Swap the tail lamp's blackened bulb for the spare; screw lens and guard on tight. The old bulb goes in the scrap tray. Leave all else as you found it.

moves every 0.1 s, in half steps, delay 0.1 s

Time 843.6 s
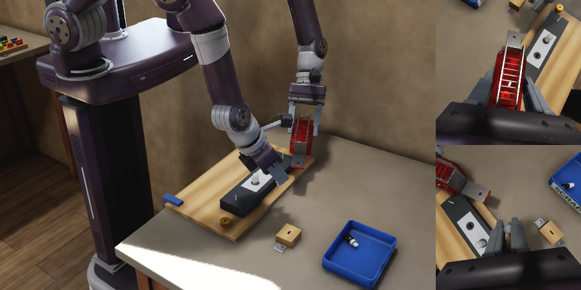C532 R532657467552583521537500407015e477546465 L551654507487584447403500524055e529544550

R483500599
R484504592501496498500
R488518569
R492534543
R494536519
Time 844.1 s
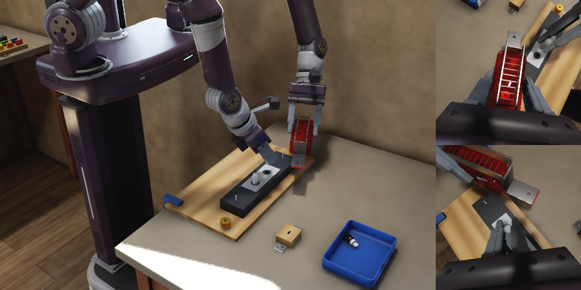C532 R529660490552583522539500408015e477547482 L551654508487584447403500524055e529544550

R496528505
R498514499
hold
R497498500
hold
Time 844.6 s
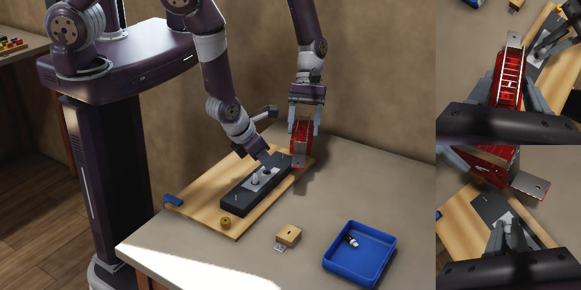C532 R529666491552583522539500408015e478552483 L551654508487584447403500524055e529544550

hold
R497500500
R497504500
R497506500
R497508500
R497510500
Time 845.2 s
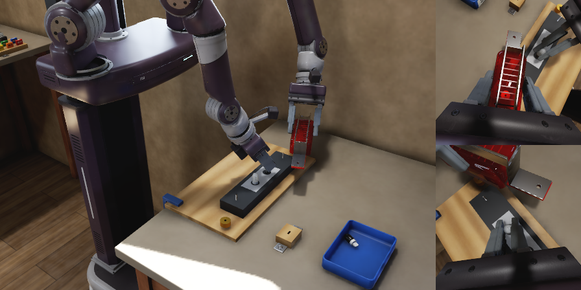C532 R529667491552583522539500408015e478553483 L551654508487584447403500524055e529544550

R497510500
R498508499
R498506499
R497498500
hold
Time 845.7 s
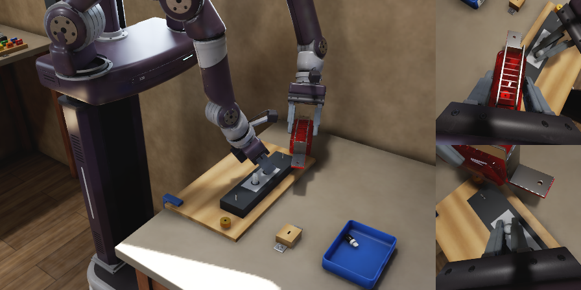C532 R528669491552582522539500408015e479555483 L551654508487584447403500524055e529544550

hold
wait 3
R497502500
R498506499
R497510500
R497512500
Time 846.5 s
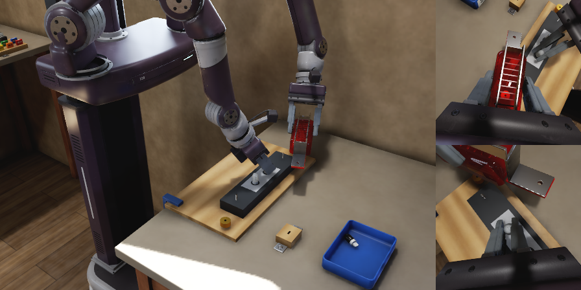C532 R528669491552582522539500408015e479556483 L551654508487584447403500524055e529544550

hold
hold
R499508502
R499504502
R499500502
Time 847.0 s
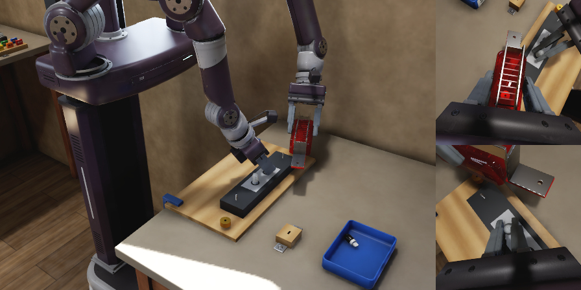C532 R528669491552582522539500408015e479556483 L551654508487584447403500524055e529545550

R499496502
hold
hold
hold
R499498502500500500515
hold
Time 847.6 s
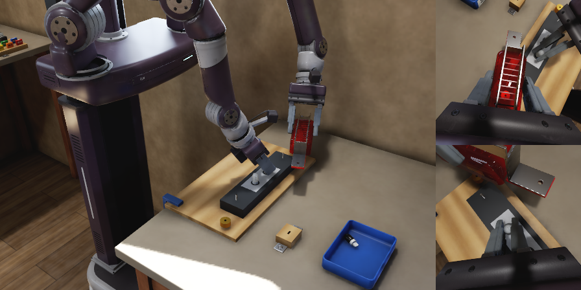C532 R528669491552583522539500408015e479556483 L551654507487584447403500524055e529544550

hold
hold
R496496499
R494478498
R491458495497496500500
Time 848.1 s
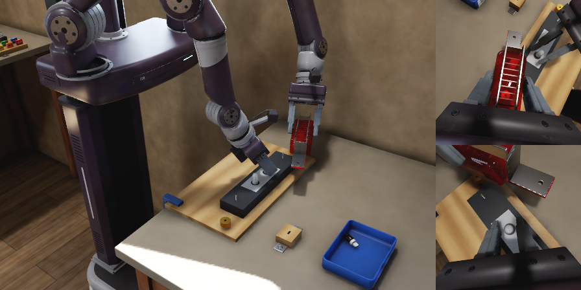C532 R528668491552583522539500408030e479555483 L551654508487584447403500524055e529544550

R480452477482474503503
R466458457464448508504
R457476442454426513500
R454492434453412518503
R451502431458404522500 L491498492500502500500
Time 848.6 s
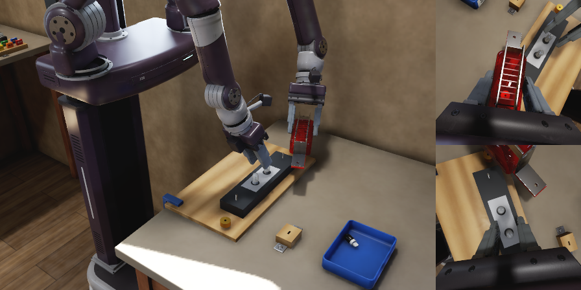C532 R521659482538591517573482434037e475543480 L551654508487584447403500524055e529544550

R451502428465402522500 L485498484500506500500
R454504434475408520500 L477496478500510500500
R456504441481412518503 L472496471498510499500
R455508445487410515500 L462496464498514499500
R455514442490404512500 L452496458500518500500
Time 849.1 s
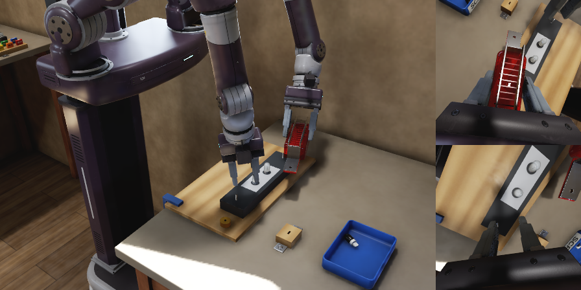C532 R509660464509599511598489518040e483538468 L546655502483584448405500531055e527544547

R457520442489402506500 L441496452500522500500
R465524443489402501500 L434496448499524502500
R468524451490410499500 L434496451499524502500
R474524459491424498500 L436496458499522502500
R481526473491446498500 L441498465497520500500
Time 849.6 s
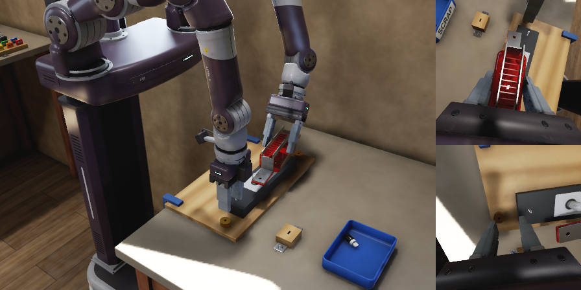C532 R500666450499600504550497586040e482542460 L530654488473584453413500550055e522544536

R489526485494472498500 L448500471498518499500
R495520493497490497500 L463508481500512500500
L480520493499506502500
R499500502 L491524498
L497518500500502500500
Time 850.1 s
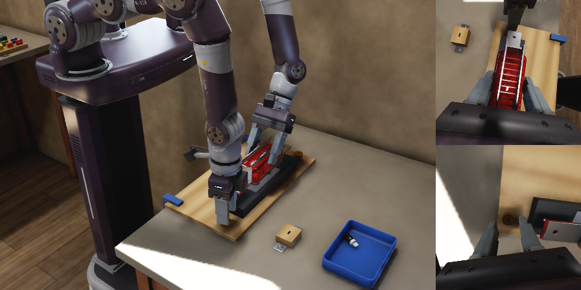C532 R498671446500600501533499594040e482547457 L520658482467583456420500560055e517547530

L499508502
hold
hold
hold
L500498503
L500500503
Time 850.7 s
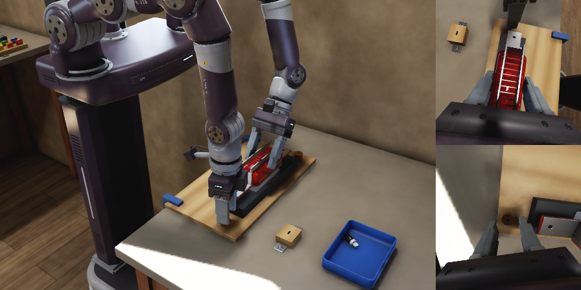C532 R498671446500600500533500594040e483547457 L520660482467584456420500560055e518549529

L500502503498498499500
L499506502
L499508502
L499510502
L499496502
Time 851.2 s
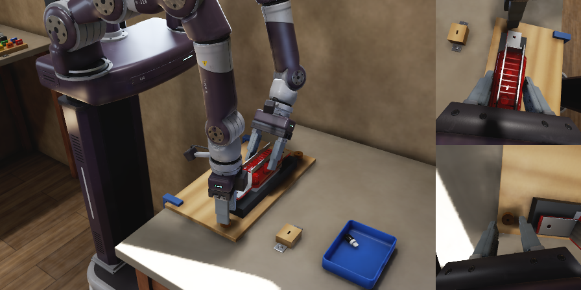C532 R498671447500600500533500594040e483547457 L520662482467582454420501560055e518551529

hold
hold
hold
hold
hold
L500498503503502500500
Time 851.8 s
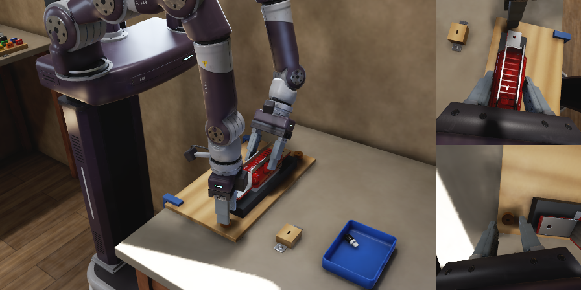C532 R498671446500600500533500594040e483547457 L520661482467583455420501560055e518550529

hold
L500500503
L502500501
hold
L500498503
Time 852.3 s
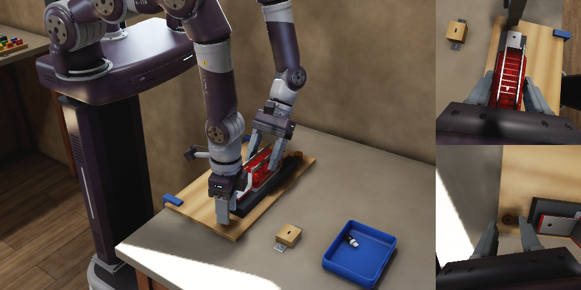C532 R498671446500600500533500594040e483547457 L520662482467584457420499560055e518550529

L497498503
hold
L496498502
hold
L498496499
L500496497
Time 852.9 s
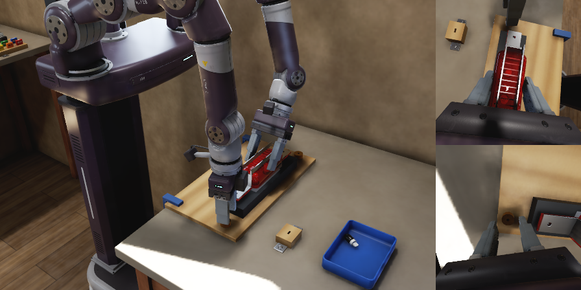C532 R498671446500600500533500594040e483547457 L520662482467584457420500560055e518550529

hold
L502498501
hold
L503496503
L502496501
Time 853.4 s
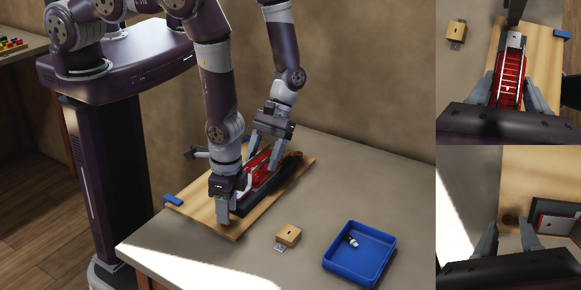C532 R498671446500600500533500594040e483547457 L520662482467584457420499560055e518551528

L499496502
hold
hold
L499498502
L499502502
L499506502
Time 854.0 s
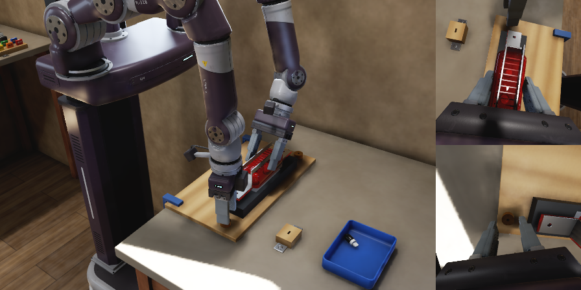C532 R498671446500600500533500594040e483547457 L520662482467584457420500560055e518550529

L499508502
L499508502
L499508502
L499508502
L499508502
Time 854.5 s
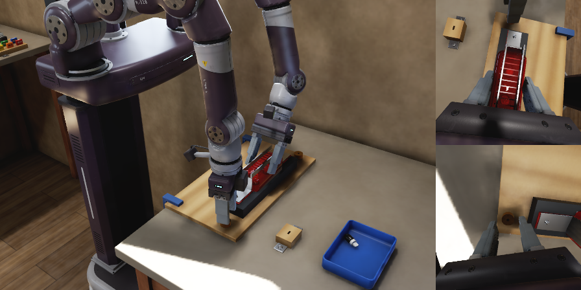C532 R498671446500600500533500594040e483547457 L520665482467584457420500560055e519553528

L499506502
L499498502
hold
hold
hold
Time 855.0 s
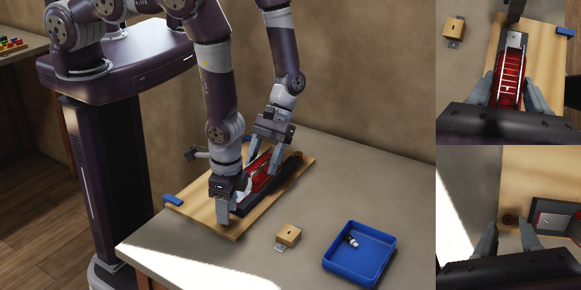C532 R498671446500600500533500594040e483547457 L520665482467584456420500560055e519554528

hold
hold
L499498502500500500515
hold
hold
hold
